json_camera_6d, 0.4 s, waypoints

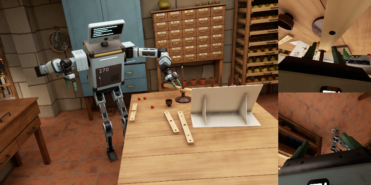R -554 -38 1750, 11 92 36, -71 -18 68, 110. L 334 -55 1829, 53 83 -18, 72 -33 61, 52. Base. Camera 1567, -11 -93 -36
{"right": {"position": [-0.554, -0.038, 1.750], "rotation": [-0.697, 0.332, -0.636, -0.709, -0.185, 0.681], "gripper": 0.110}, "left": {"position": [0.334, -0.055, 1.829], "rotation": [-0.448, 0.453, 0.770, 0.718, -0.331, 0.612], "gripper": 0.052}, "base": [0.000, 0.000, 0.000]}

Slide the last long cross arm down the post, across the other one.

{"right": {"position": [-0.554, -0.038, 1.750], "rotation": [-0.697, 0.332, -0.636, -0.709, -0.184, 0.681], "gripper": 0.110}, "left": {"position": [0.306, -0.125, 1.836], "rotation": [-0.578, 0.567, 0.586, 0.462, -0.364, 0.809], "gripper": 0.052}, "base": [0.000, 0.000, 0.000]}
